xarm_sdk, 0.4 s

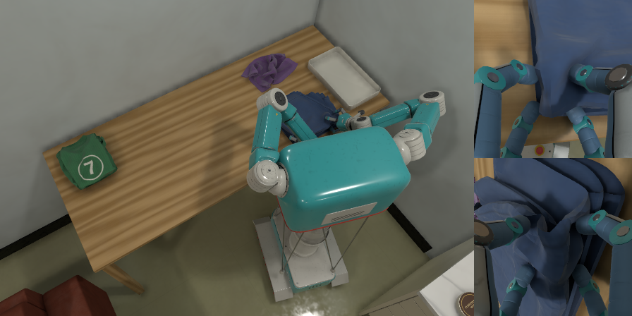R 394 -191 839, 70 21 -69, -70 42 -58, 57, tips 0 -35 123, 35 0 123, 0 35 123, -35 0 123. L 334 8 839, 73 8 -68, 62 -50 60, 38, tips 0 27 122, 25 0 122, 0 -25 123, -25 0 123. Base. Camera -478 500 2351, 46 -11 -88, -24 -97 0
right.set_servo_cartesian([394.1, -190.6, 839.4, -139.7, 25.8, -100.6])
right.set_gripper_position(381)
right.move_thumb(0.0, -34.9, 123.0)
right.move_index(35.0, 0.0, 123.2)
right.move_middle(0.0, 35.1, 123.2)
right.move_ring(-34.7, 0.0, 123.2)
left.set_servo_cartesian([333.7, 8.3, 839.2, 138.5, -24.3, 71.3])
left.set_gripper_position(259)
left.move_thumb(0.0, 26.9, 122.4)
left.move_index(25.1, 0.0, 122.4)
left.move_middle(0.0, -25.0, 123.0)
left.move_ring(-25.0, 0.0, 123.0)
base.move(0.0, 0.0, 0.0)

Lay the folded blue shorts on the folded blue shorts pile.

right.set_servo_cartesian([394.4, -190.8, 839.5, -139.6, 25.8, -100.7])
right.set_gripper_position(378)
right.move_thumb(0.0, -34.7, 123.0)
right.move_index(35.5, 0.0, 123.2)
right.move_middle(0.0, 34.7, 123.2)
right.move_ring(-35.4, 0.0, 123.1)
left.set_servo_cartesian([335.5, 9.1, 839.0, 138.5, -24.3, 71.3])
left.set_gripper_position(257)
left.move_thumb(0.0, 26.2, 122.3)
left.move_index(25.0, 0.0, 123.2)
left.move_middle(0.0, -24.9, 122.5)
left.move_ring(-24.8, 0.0, 122.7)
